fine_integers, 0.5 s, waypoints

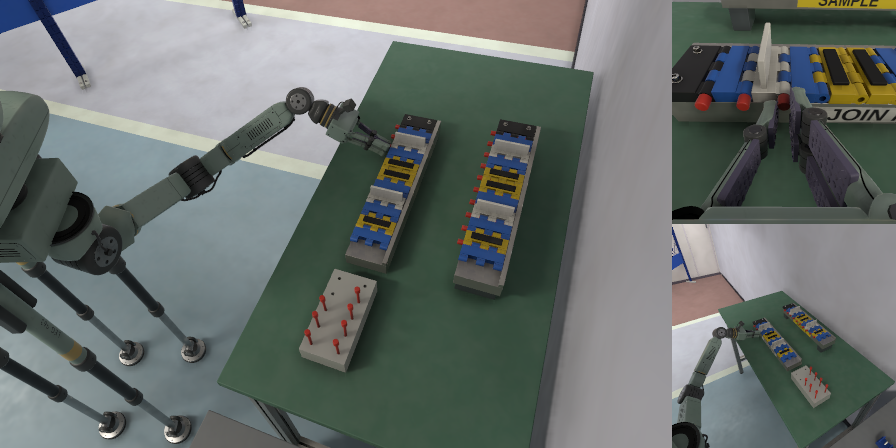R 876 369 43, 86 -31 -40, -34 -94 1, 10. Base. Camera 874 -586 1035, -9 58 -81, 100 3 -9
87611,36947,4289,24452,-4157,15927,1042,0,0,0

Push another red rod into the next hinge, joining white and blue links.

87602,36956,4292,24435,-4151,15951,2159,9,-4,-3
